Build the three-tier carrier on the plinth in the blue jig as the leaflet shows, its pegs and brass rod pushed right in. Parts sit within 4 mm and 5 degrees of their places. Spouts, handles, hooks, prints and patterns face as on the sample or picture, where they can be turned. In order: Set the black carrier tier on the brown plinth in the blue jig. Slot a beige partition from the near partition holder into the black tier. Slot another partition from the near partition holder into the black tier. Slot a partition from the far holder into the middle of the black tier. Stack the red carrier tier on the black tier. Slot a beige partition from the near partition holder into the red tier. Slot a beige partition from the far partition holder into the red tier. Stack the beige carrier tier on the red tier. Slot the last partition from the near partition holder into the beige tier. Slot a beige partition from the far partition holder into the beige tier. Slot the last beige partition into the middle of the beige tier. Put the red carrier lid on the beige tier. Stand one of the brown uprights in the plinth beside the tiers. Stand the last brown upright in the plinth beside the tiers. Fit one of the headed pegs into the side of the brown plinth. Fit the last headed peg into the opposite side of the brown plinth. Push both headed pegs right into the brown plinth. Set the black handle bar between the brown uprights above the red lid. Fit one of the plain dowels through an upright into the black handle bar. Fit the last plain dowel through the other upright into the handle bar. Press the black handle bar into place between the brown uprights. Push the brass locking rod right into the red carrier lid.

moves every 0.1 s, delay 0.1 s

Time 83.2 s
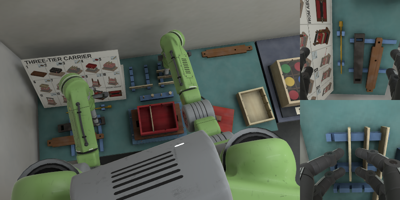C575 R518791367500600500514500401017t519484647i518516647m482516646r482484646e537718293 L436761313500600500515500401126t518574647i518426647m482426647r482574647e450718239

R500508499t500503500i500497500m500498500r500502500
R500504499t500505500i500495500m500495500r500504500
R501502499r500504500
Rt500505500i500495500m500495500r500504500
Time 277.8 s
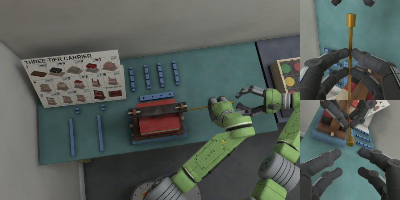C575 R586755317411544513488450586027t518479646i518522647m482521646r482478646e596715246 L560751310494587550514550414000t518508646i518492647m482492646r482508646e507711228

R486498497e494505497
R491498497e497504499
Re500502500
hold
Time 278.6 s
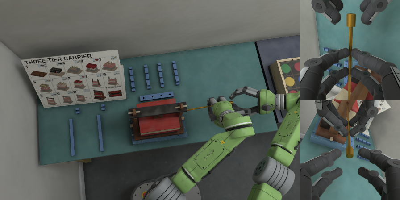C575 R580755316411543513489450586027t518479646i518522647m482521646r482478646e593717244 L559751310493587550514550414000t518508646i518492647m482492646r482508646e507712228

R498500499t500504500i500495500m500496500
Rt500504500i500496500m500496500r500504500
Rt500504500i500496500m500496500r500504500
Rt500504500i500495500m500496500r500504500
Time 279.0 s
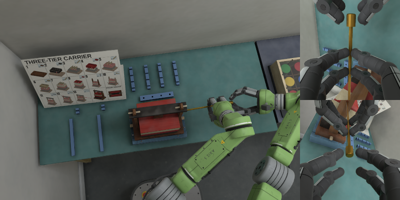C575 R580755316411543513489450586017t518483646i518517646m482517646r482482646e593718244 L559751310494587550514550414000t518508646i518492647m482492646r482508646e507712228

Rt500504500m500496500r500504500
Rt500504500i500496500m500496500r500504500
Rt500499500i500501500m500496500r500504500
Rm500495500r500504500
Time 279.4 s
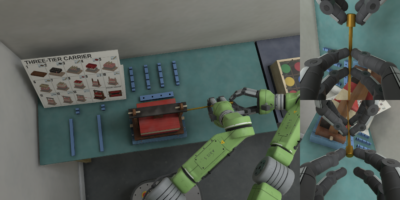C575 R580755316411543513488450586010t518487647i518513647m482513646r482487646e593718244 L559751310494587550514550414000t518508646i518492647m482492646r482508646e507712228

Ri500500499m500495500r500504500
Rm500495500r500504500
Rm500495500r500504500
R498499498r500504500
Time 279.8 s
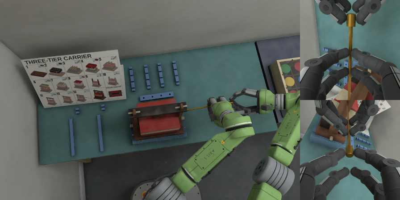C575 R580755316411543513489450586012t518486647i518514646m482507647r482491646e593718244 L559751310494587550514550414000t518508646i518492647m482492646r482508646e507712228

R498499498500499500500t500509497i500488496m500489495r500511495
Rt500518492i500476489m500477486r500523487
Rt500523488i500468482m500468478r500531479
Ri500469482 L498499499
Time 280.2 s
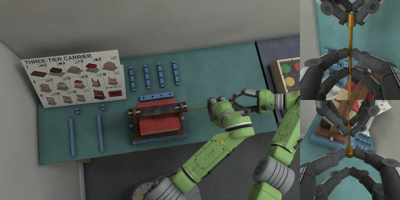C575 R580755316411543512488450586008t518488646i518512646m482505646r482494646e593717244 L559751310494587550513550414000t518508646i518492647m482492646r482508646e507712228

Lt500491496i500513494m500512495r500489495
Ri500469482 Lt500497498i500505498m500504498r500496498
Lt500501500i500499500m500499500r500501500
Lt500501500i500499500m500499500r500501500
Lt500501500i500498500m500498500r500501500
Lt500502500i500498500m500498500r500502500
Lt500505500i500493500m500494500r500505500
Lt500505500r500506500
Li500496499r500504500
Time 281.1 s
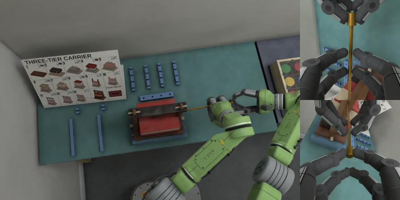C575 R580755316411543512488450586006t518489646i518511646m482504646r482495645e593717244 L559751310493587550514550414008t519512647i518488647m482488647r482512646e507712228

hold
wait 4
L500499498
hold
hold
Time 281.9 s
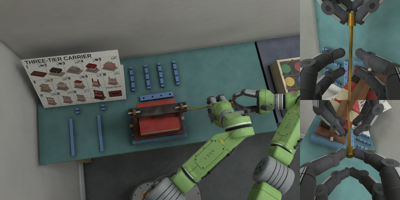C575 R580755316411543513488450586006t518489646i518511646m482504646r482495645e593717244 L559751310493587549514550414016t519516647i518484646m482484647r482516647e507712228

hold
L499494496t500506500i500494500m500494500r500505500
L499487492t500507500i500493500m500493500r500507500
L495479483501501499500
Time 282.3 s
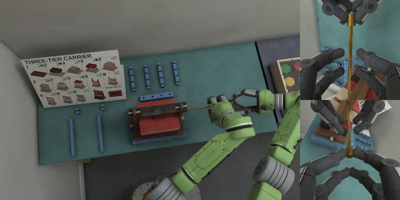C575 R580755316411543513488450586006t518489646i518511646m482504646r482495645e593717244 L559750309493587550514550414021t519519647i518482646m482482647r482518647e507711227

L490474474502501500500
L482474467503500501500
L475477463504500502500
L469480465506500502500
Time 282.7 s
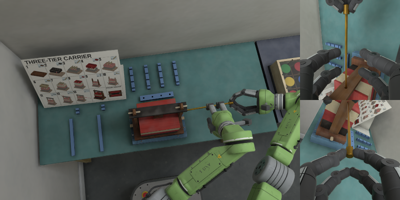C575 R580755316411543512488450586006t518489646i518511646m482504646r482495645e593717244 L554740298494585553513553416029t519523647i518477646m482477647r482523647e502712221

L466483471509500502500
L464488480515501502500
L462492487520501502500
L460495492522501502500
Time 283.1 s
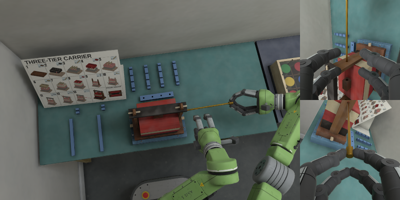C575 R580755316411543512488450586006t518489646i518511646m482504646r482495645e593717244 L540733288494574567510567427029t519523647i518477646m482477647r482523647e489717207

L459497495523501502500
L459502501523501502500
L459506507523501503500
L463510512521501503500
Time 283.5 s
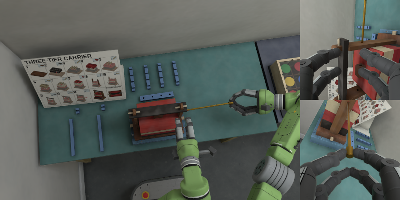C575 R580755316411543512488450586006t518489646i518511646m482504646r482495645e593717245 L523732288494548587508587452030t519523647i518477646m482477647r482523647e469725193

L469513516518501502500
L480511518511501501500
L491508518
L497505513501500501500
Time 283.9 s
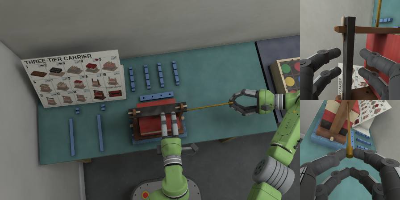C575 R580755316411543513488450586006t518489646i518511646m482504646r482495645e593717245 L512736296494530595505596471030t519523647i518477646m482477647r482523647e460729184

L499503507t500497500i500502500m500503500r500497500
L499501503t500495500i500504500m500505500r500495500
L499500501t500495500i500504500m500505500r500495500
Lt500495500i500504500m500505500r500495500
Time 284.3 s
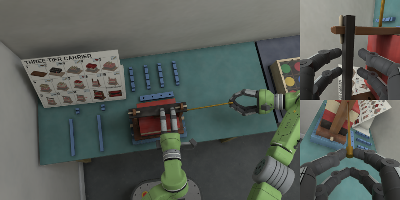C575 R580755316411543512488450586006t518489646i518511646m482504646r482495645e593717245 L512737300494529595504596471024t519519647i518480646m482480647r482520647e462730185

Lt500495500i500504500m500505500r500495500
L499499499t500495500i500504500m500506500r500495500
Lt500495500i500504500m500500499r500495500
Lt500495500i500504500r500495500
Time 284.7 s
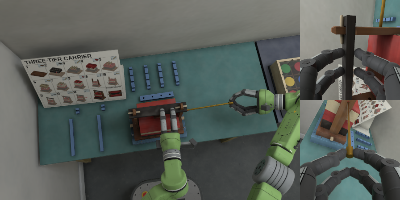C575 R580755316411543513488450586006t518489646i518511646m482504646r482495645e593717245 L512737300494529595504596471013t519513647i518484646m482484647r482514647e462730185

Lt500500499i500502500r500495500
Li500499500r500495500
Lt500497499i500503499m500501500r500498499
Lt500488496i500515494m500514495r500486493
Lt500480491i500527486m500526488r500475485
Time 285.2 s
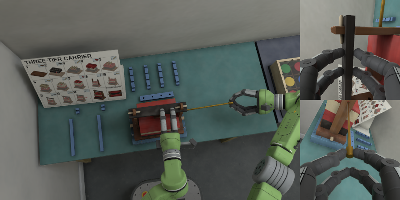C575 R580755316411543513488450586006t518489646i518511646m482504646r482495645e593717245 L512737300494529595504596471012t519512646i518484647m482482646r482510647e462730185

Lt500476487i500534480m500533482r500468479
Li500533481m500531483r500469480
Li500532482r500469481
hold
